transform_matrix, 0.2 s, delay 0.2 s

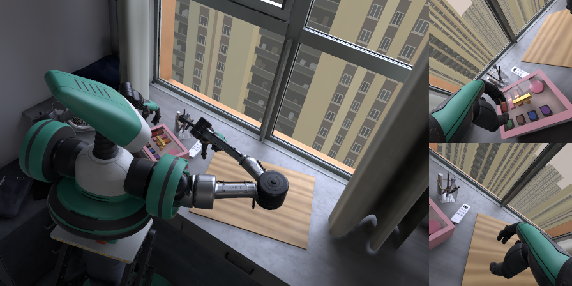R 391 -250 1034, 0 1 -100, 91 -41 0, 50, tips 15 14 125, 24 79 126, 7 79 125, -10 40 66, -21 39 60. L 489 45 1008, 0 0 -100, -86 51 0, 24, tips 15 -27 124, 24 -66 125, 6 -67 125, -10 -40 66, -21 -39 60. Base. Camera -660 -425 2046, 73 11 -67, 26 -96 13
right matrix: 0.407 0.913 0.003 0.391 0.913 -0.407 0.007 -0.250 0.007 0.000 -1.000 1.034; gripper: 0.050; thumb: 0.015 0.014 0.125; index: 0.024 0.079 0.126; middle: 0.007 0.079 0.125; ring: -0.010 0.040 0.066; little: -0.021 0.039 0.060
left matrix: -0.512 -0.859 -0.001 0.489 -0.859 0.512 0.002 0.045 -0.001 0.002 -1.000 1.008; gripper: 0.024; thumb: 0.015 -0.027 0.124; index: 0.024 -0.066 0.125; middle: 0.006 -0.067 0.125; ring: -0.010 -0.040 0.066; little: -0.021 -0.039 0.060
base: 0.000 0.000 0.000

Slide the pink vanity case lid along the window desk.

right matrix: 0.408 0.913 0.001 0.391 0.913 -0.408 0.005 -0.251 0.005 -0.001 -1.000 1.033; gripper: 0.049; thumb: 0.015 0.015 0.125; index: 0.024 0.078 0.126; ring: -0.010 0.040 0.065
left matrix: -0.617 -0.787 0.001 0.496 -0.787 0.617 -0.008 -0.001 0.005 -0.006 -1.000 0.964; ring: -0.010 -0.040 0.067
